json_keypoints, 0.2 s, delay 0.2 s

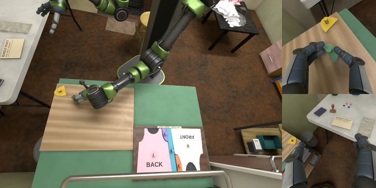R 569 -310 212, 77 -14 -62, -17 -98 0, 126, tips 0 -75 146, 12 74 147, -12 74 147. L 682 52 36, 49 -57 -66, -87 -31 -38, 23, tips 0 21 145, 12 -20 146, -12 -19 146. Base. Camera 695 418 766, -37 -17 -91, -71 69 15
{"right": {"points": [475.9, -293.3, 285.5, 581.7, -237.8, 211.5, 556.1, -381.7, 211.5], "thumb": [0.0, -74.9, 145.6], "index": [11.5, 73.6, 146.7], "middle": [-11.5, 73.6, 146.7]}, "left": {"points": [623.2, 120.1, 115.2, 663.4, 45.5, 27.5, 700.9, 58.9, 44.0], "thumb": [0.0, 20.8, 145.4], "index": [11.5, -19.6, 146.3], "middle": [-11.5, -19.2, 146.4]}, "base": [0.0, 0.0, 0.000]}

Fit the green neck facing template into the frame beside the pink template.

{"left": {"points": [623.0, 119.6, 109.5, 668.9, 47.2, 24.3, 695.1, 56.5, 35.8], "thumb": [0.0, 12.9, 145.0], "index": [11.5, -13.5, 146.3], "middle": [-11.5, -11.7, 146.4]}, "base": [0.1, -0.1, 0.000]}
